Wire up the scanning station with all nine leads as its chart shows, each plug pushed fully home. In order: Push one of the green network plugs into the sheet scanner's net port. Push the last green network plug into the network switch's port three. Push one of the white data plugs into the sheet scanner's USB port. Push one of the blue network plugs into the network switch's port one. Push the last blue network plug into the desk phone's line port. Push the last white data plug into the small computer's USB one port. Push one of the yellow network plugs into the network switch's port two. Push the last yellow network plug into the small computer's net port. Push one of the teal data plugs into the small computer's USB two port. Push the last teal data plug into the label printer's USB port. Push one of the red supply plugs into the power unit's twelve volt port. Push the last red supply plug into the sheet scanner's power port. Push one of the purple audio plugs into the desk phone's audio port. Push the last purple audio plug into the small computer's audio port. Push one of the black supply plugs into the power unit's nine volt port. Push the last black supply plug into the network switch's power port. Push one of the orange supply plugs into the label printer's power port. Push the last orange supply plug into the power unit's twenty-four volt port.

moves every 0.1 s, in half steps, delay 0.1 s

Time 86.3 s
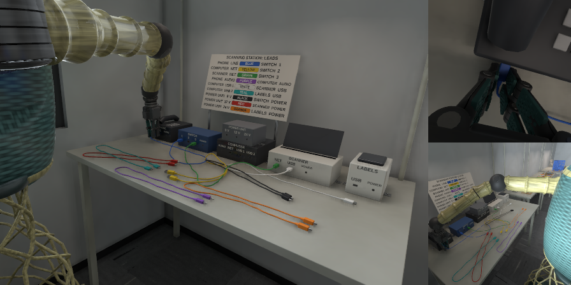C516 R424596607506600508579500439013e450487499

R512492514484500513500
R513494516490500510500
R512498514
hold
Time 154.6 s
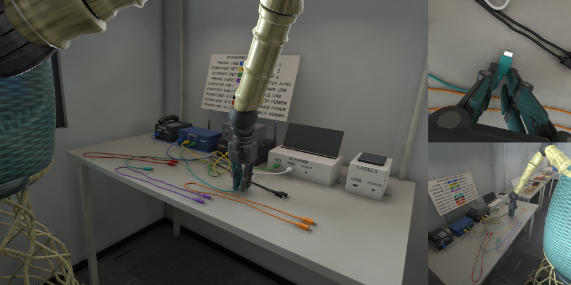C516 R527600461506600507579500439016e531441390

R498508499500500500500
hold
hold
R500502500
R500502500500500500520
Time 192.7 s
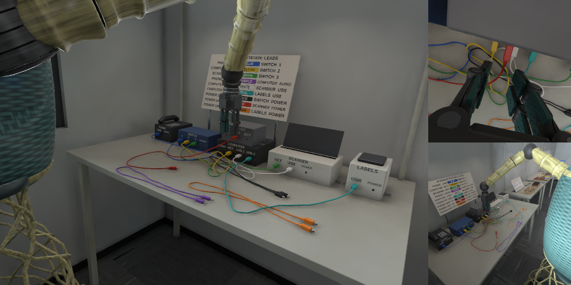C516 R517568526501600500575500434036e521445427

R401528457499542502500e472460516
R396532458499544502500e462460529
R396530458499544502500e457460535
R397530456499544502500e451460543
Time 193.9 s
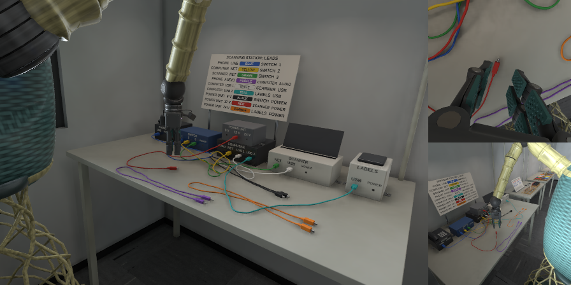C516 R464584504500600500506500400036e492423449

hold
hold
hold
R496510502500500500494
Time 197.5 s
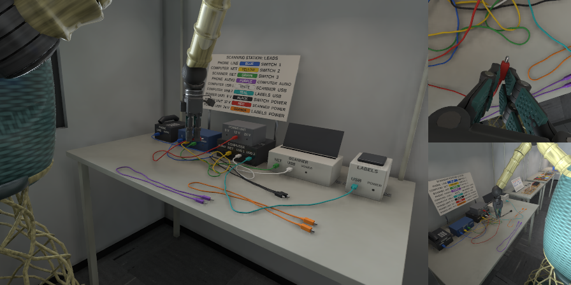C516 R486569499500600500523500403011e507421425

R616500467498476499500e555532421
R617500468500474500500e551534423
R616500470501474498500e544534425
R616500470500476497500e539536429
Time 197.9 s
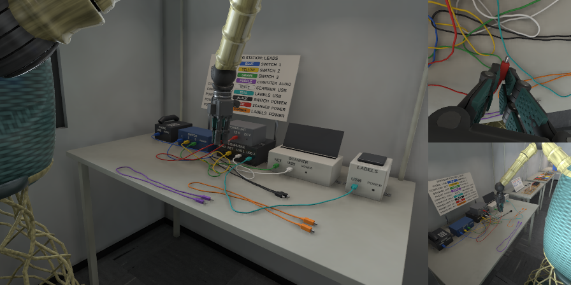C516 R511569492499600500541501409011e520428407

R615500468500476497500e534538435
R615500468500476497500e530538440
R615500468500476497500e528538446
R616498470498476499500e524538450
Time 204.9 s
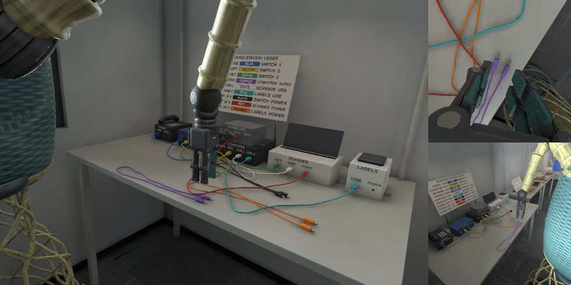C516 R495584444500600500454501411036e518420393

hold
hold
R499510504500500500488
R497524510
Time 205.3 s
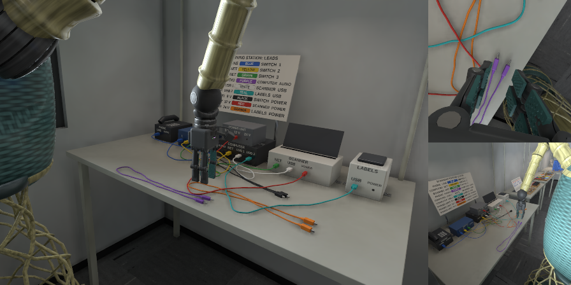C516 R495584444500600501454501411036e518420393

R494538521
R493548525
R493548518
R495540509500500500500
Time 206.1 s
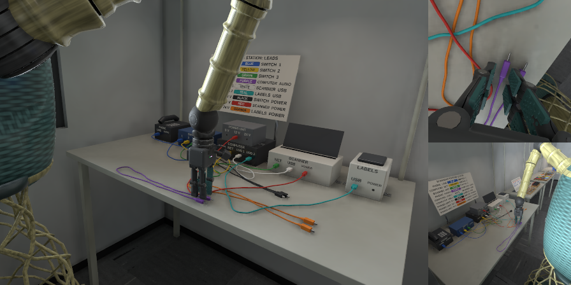C516 R494601449500600500454500411024e524434406

R500508500
hold
hold
R500506500497500500476
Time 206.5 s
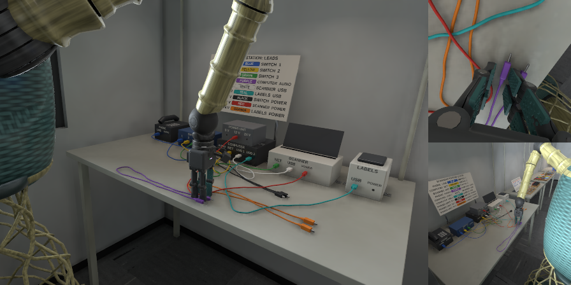C516 R494601449500600501454501411024e525436405

R498506499
hold
hold
hold
hold
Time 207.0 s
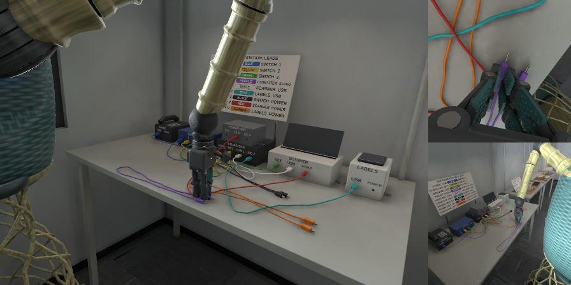C516 R494601449500600500454500411009e525436406

R498502499
R498492499
R498480499
R498468499
R498470499
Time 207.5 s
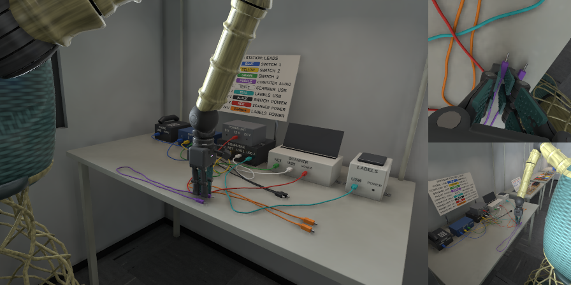C516 R494599449500600500454500411009e524434406

R500478500
R500488500500500500500
hold
hold
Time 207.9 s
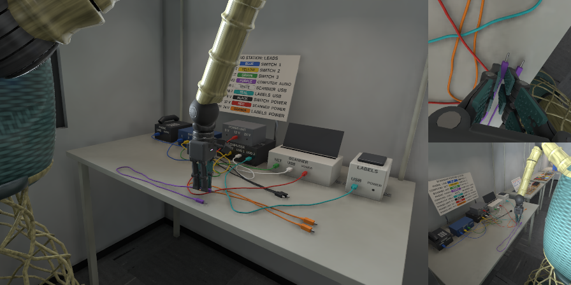C516 R494595449500600500454500411009e521429404

hold
R499488502
R499470502
R496444505500498500500e480456471
R490426515500494500500e473446466
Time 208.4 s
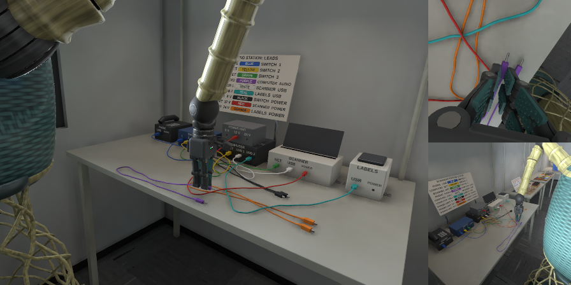C516 R494592449500600500454500411009e520426403

R476432550500486500500e471456498
R461450584500478500500e475478539
R452474605497472500500e479500568
R450490611499470502500e485516580
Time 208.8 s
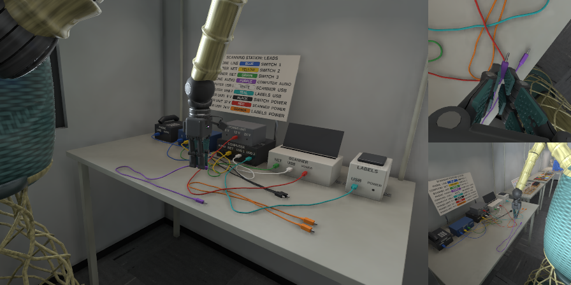C516 R489578459500600500463500407009e514417403

R450498608502468501500e486524581
R450500608503468500500e486526578
R449502610502470501500e486532578
R447500611502470501500e483532576
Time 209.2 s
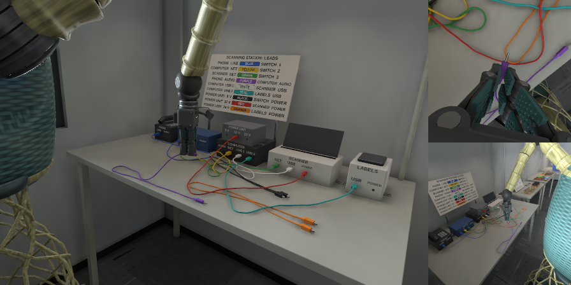C516 R479577482501600499485499401009e510422420

R449500610502468501500e482534575
R449500610503468500500e481538572
R450500611503470500500e480540571
R450500611502470501500e477542571
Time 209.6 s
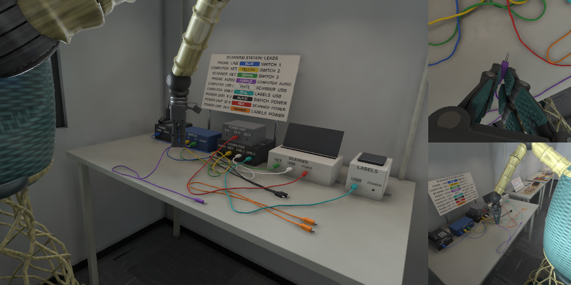C516 R468577506500600499509499400009e506429437

R450500608502470501500e474542568
R451500609503470500500e471544569
R451500609503468500500e466544568
R451500609503468500500e464548568
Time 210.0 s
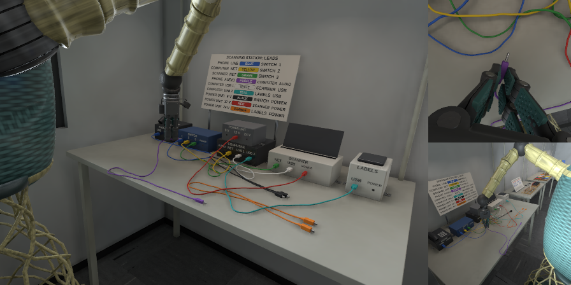C516 R458577530500600499531499405009e501439453

R450502608503470500500e462554567
R451500609503470500500e458554566
R451500609501470498500e451552565
R451500609501470498500e447554563
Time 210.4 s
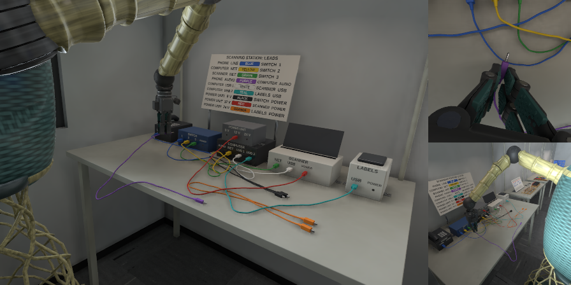C516 R447577554500600499552500415009e492450467

R450502608503470500500e446560562
R454506606503470500500
R460516599503474500500
R469526588503478500500
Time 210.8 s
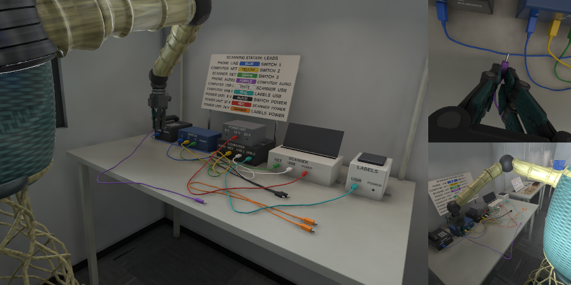C516 R436577577500600499570499429009e480463481

R483542566503484500500e456570539
R495554545501490498500e470566525
R504558527
R510550516
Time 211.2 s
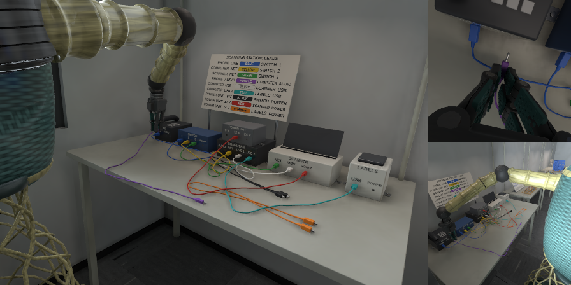C516 R431586592499600498579500439009e469478490

R509538507
R506522505503500500500
R503510502
hold
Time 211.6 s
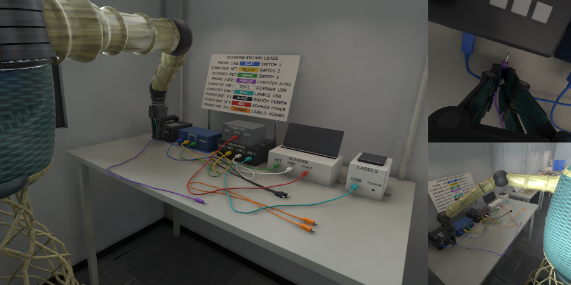C516 R433594594500600500579500439009e467484492

hold
hold
R503498502
R505498507
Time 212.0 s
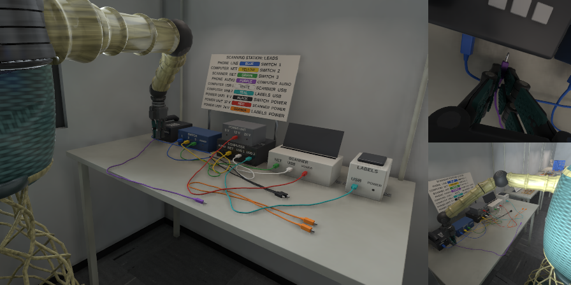C516 R433594594500600500579500439009e467484492

R503500505
R502500501
hold
hold
hold
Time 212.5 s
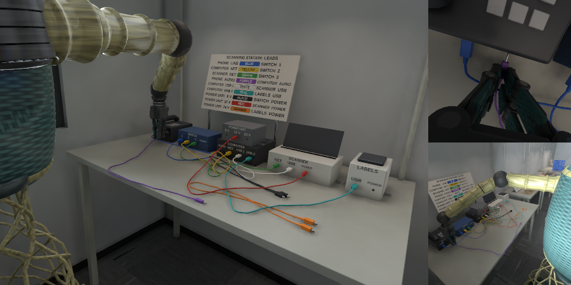C516 R434594595500600500579500439009e467485492

hold
R500500503
R504500508
R507500511
R507500508
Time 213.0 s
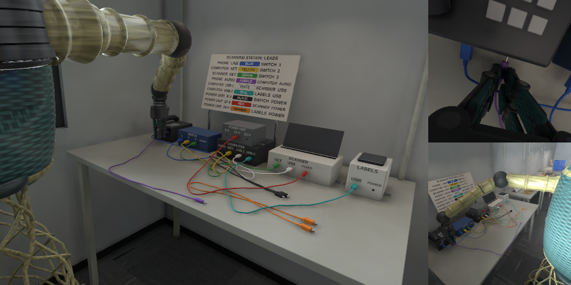C516 R434594596500600500579500439009e466485492

hold
hold
hold
R507500508
R511500512
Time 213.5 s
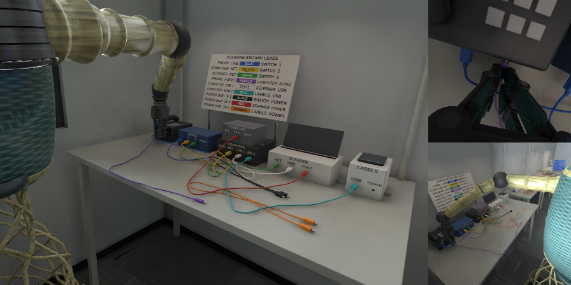C516 R435594597500600500579500439009e466486493

R513500516
R513500516e496512502
R512500514e499512502
hold
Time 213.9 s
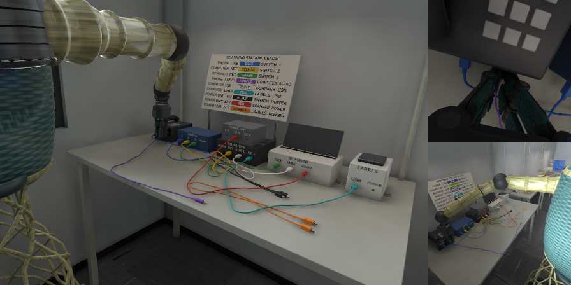C516 R436594599499600499579500439009e465489493

R503500502
R501500498
hold
hold
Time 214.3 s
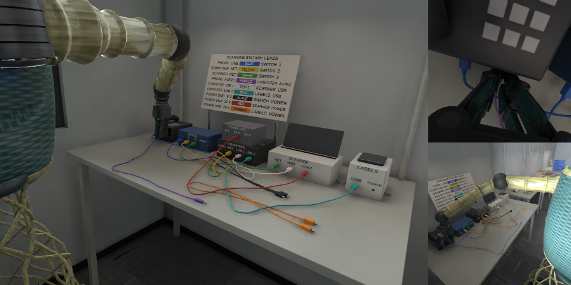C516 R436594599499600500579500439009e465488493

R501500498501500498527
hold
hold
hold
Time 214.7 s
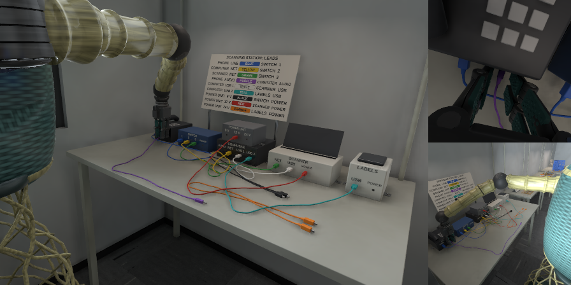C516 R437594599500600500579500439036e466488493

R499496502
R497486500
R497472495
R484454475
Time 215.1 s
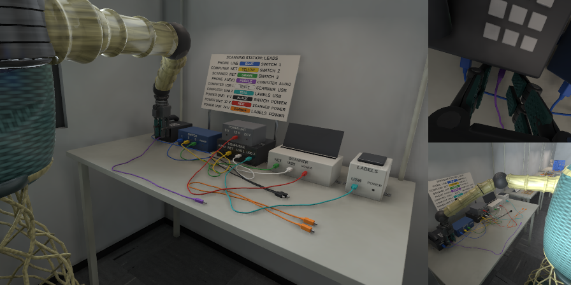C516 R436592599500600500579500439036e466487493

R473442448499504502500e534432476
R481446418500512500500e550416463
R501460393500520500500e561408449
R524476383500526500500e564412441
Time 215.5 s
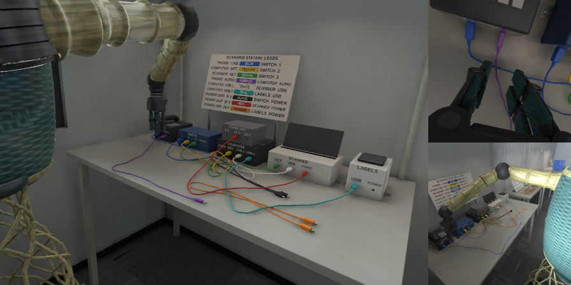C516 R433582586501600501576500435036e472473488

R538488382498532499500e561424439
R545496382498534499500e556432440
R545500382498534499500e550434437
R548500382498534499500e543438440
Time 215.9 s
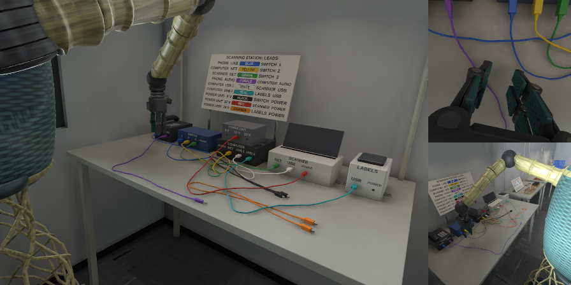C516 R441579560502600502558500419036e485455475

R549500383498534499500e539440439
R548500385498534499500e532442441
R546502384498534499500e526442442
R548500382498534499500e522442441
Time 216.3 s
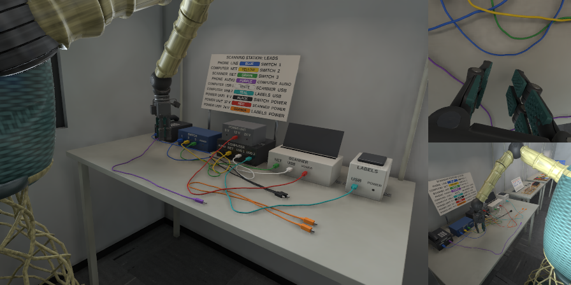C516 R451579536504600502536501407036e493441462

R548500382498534499500e519446441
R548500382500534497500e515450443
R548502382498534496500e511452445
R546500384497534498500e509454443
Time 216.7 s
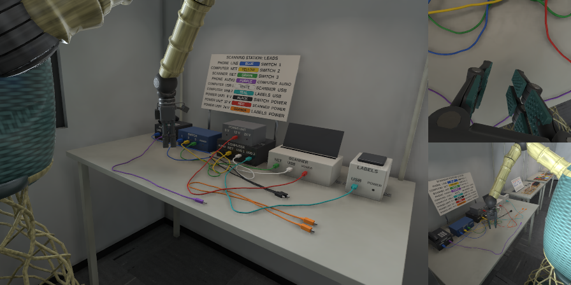C516 R461579510506600502512501401036e497428449

R546500384497534498500e509458443
R549500383497534498500e509460443
R549500383498534499500e508464445
R548500385500534497500e512468443
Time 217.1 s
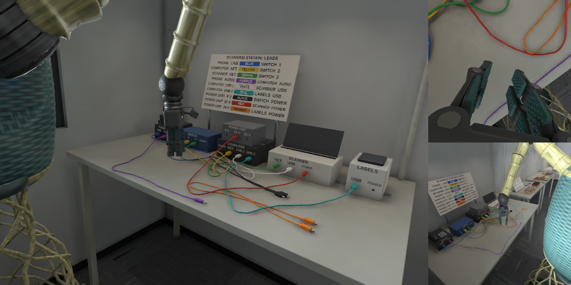C516 R471579485507600500486501401036e499419437

R546500384498534496500e514474440
R546502384495532496500e520480437
R547502386497532498500e525486430
R542502398497530498500e526492432
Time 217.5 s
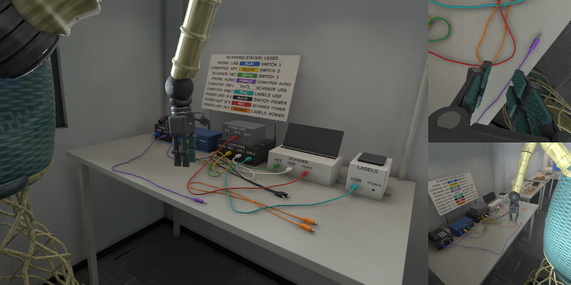C516 R481579460508600497463500407036e502413423

R538504410497526498500
R529510428497522498500
R522514446497516498500
R512518469498508499500e535530462
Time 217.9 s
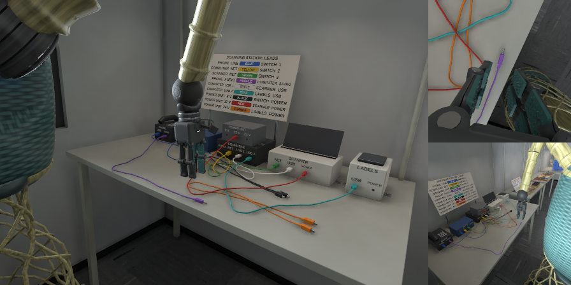C516 R488581442509599495446500416036e508412408

R506516487498504499500e546540455
R502510497e530530472
Re509510492
hold
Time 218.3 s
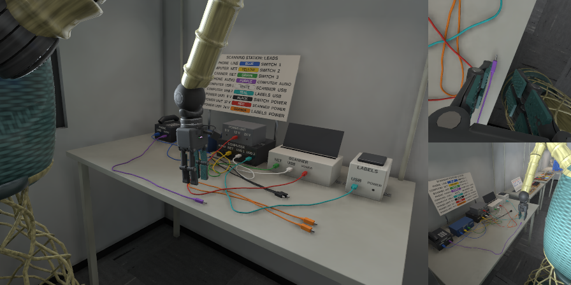C516 R489584439509599494444500417036e515418401

R499498502
R500502500500500500492
R499512504500498500500e520524491
R493524512500496500500e541550481
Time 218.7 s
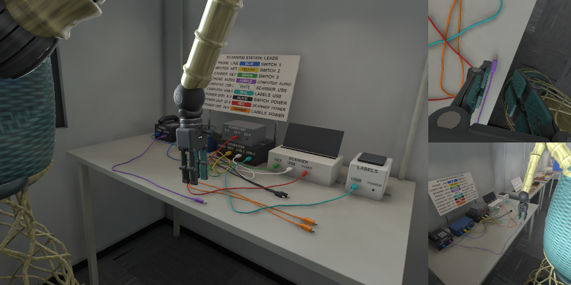C516 R489584440509599494444500417033e516419401

R491538518500496500500e557580476
R488550521500494500500e561598482
R492550517e552594483
R495542509501496498500e541578481
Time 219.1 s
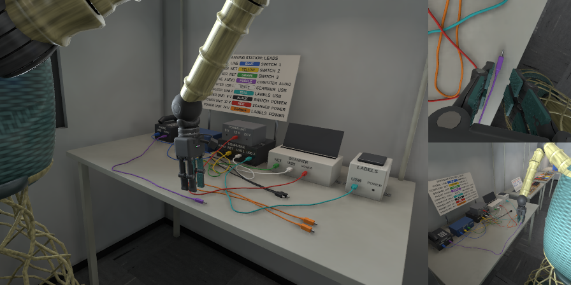C516 R487593443509599493447499415028e526434397

R496534505503498500500e531566476
R497530500e526556477
R500524500e519544482
R500518500e513536487
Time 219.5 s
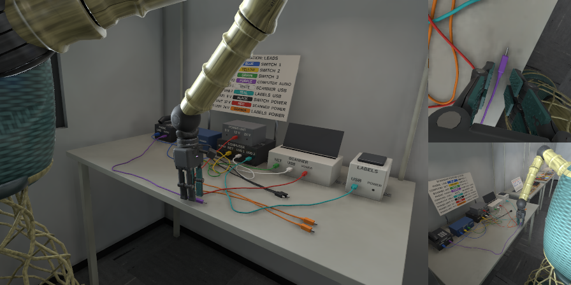C516 R486600444509599494448500415028e533449393

R497510500
hold
hold
hold
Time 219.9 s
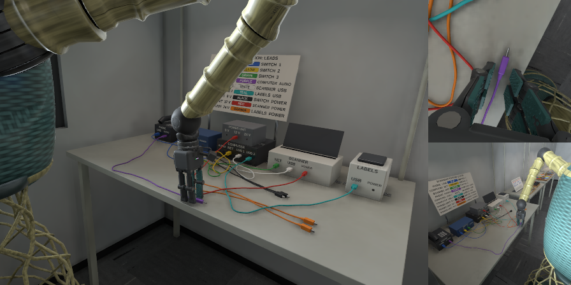C516 R487601444509599495448500414028e535453391

R500506500500500500490
R500506500500500500490
R498506499500500497490
R499506502500500497482
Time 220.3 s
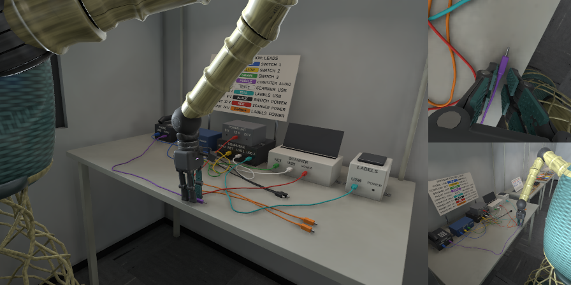C516 R486602444509599494448500414018e535453391

hold
hold
hold
hold
R502498501
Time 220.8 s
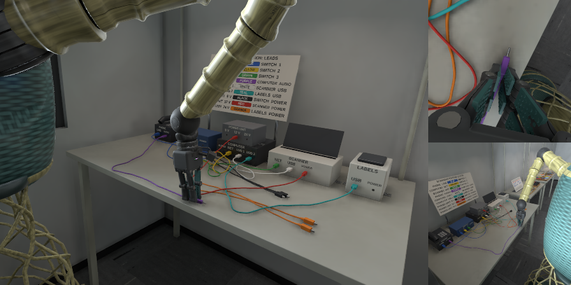C516 R486602444510599494448500414009e535453392

R502486501
R500460500
R498428499
R499402502
